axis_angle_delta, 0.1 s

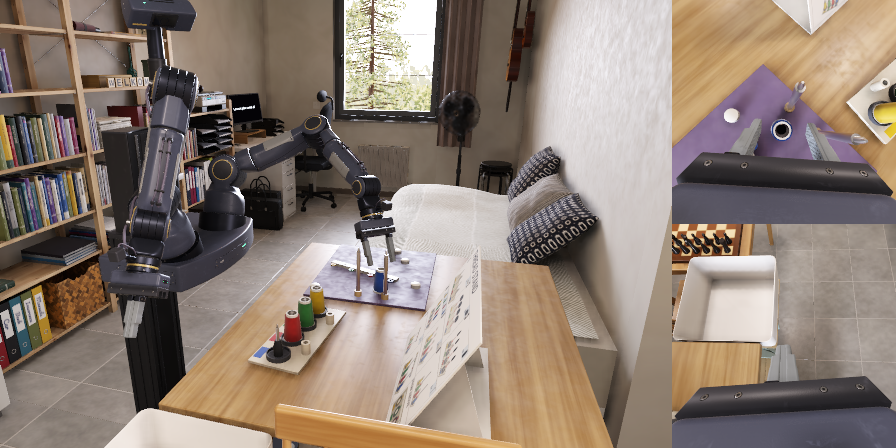R 227 -542 955, 6 -53 -85, -99 -10 0, 0. L 635 39 929, 30 -36 -88, -77 -64 0, 64. Base. Camera 865 -1249 1465, -26 91 -31, 96 28 0

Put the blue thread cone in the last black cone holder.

right position: 0.0 0.0 0.0; gripper: 0.0
left position: 0.0 0.1 -2.1
base: 0.0 0.0 0.0
